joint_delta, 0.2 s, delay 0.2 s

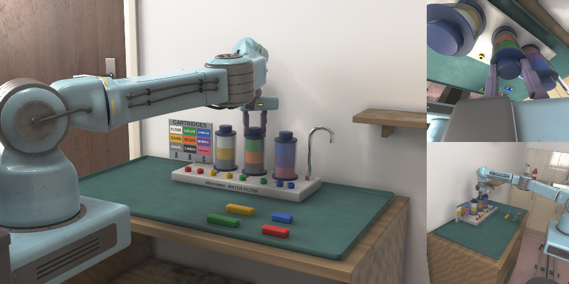R joints 31 86 92 58 130 -115 -157, 733 -65 156, 1 0 -100, 67 -74 1, 35. Torso joints 538. Base. Camera -559 -722 445, 84 50 -22, 51 -86 0

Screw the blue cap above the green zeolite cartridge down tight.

R471466418446545558896494 T501 B500500500
